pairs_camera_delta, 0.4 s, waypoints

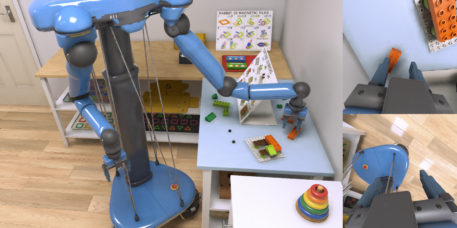R -248 278 1348, 5 80 60, -83 37 -42, 94. L 581 61 1397, 9 73 67, -91 -22 36, 50. Base. Camera 1756, -5 -80 -60

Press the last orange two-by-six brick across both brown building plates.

R: position x=+0 y=+0 z=+0 | L: position x=+41 y=-6 z=+31 rotation rx=+2.7 ry=+12.5 rz=+8.0 | base forward=+0 left=+0 turn_left=+0.0
